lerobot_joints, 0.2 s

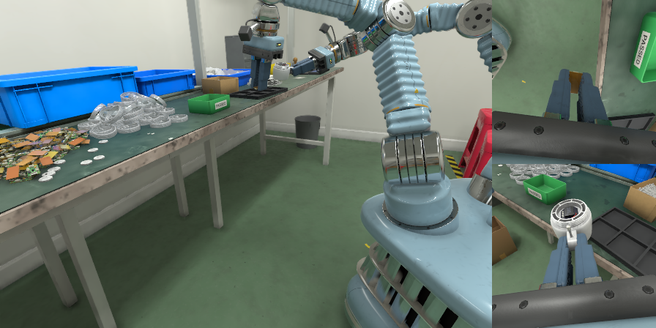R joints -55 42 -24 77 77 47 74, 506 294 842, 11 94 -33, 98 -4 21, 11. L joints -41 50 -139 93 -134 -97 36, 333 475 831, 18 8 -98, 83 52 20, 15. Torso joints 238. Camera -392 696 931, 89 -21 -40, -25 -97 -5
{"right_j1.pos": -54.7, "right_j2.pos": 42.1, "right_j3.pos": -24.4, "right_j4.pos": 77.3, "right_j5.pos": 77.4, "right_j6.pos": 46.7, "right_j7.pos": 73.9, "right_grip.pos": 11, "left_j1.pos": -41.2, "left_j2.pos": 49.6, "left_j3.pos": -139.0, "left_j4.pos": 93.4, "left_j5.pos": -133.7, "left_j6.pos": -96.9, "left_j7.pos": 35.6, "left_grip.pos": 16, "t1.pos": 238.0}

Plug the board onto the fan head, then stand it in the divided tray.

{"right_j1.pos": -55.0, "right_j2.pos": 49.0, "right_j3.pos": -24.3, "right_j4.pos": 67.3, "right_j5.pos": 77.1, "right_j6.pos": 46.1, "right_j7.pos": 78.9, "right_grip.pos": 0, "left_j1.pos": -44.4, "left_j2.pos": 45.5, "left_j3.pos": -133.9, "left_j4.pos": 82.5, "left_j5.pos": -135.8, "left_j6.pos": -99.2, "left_j7.pos": 38.7, "left_grip.pos": 6, "t1.pos": 238.3}
